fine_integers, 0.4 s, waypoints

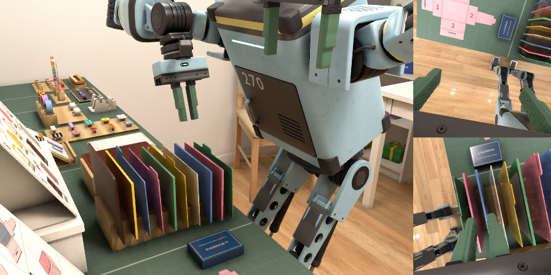R 381 88 233, 0 33 -94, 100 1 0, 16. L 329 354 402, 0 0 -100, 0 -100 0, 110. Base. Camera 738 810 506, -45 -81 -38, -87 49 0
38140,8770,23251,-20303,-20436,-3473,1601,32934,35365,40199,31380,-13,-53,11000,0,0,0

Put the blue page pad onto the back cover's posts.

38274,8770,13525,-20325,-20335,-3612,1601,32923,35353,40202,31384,-12,-56,11000,3,4,-1
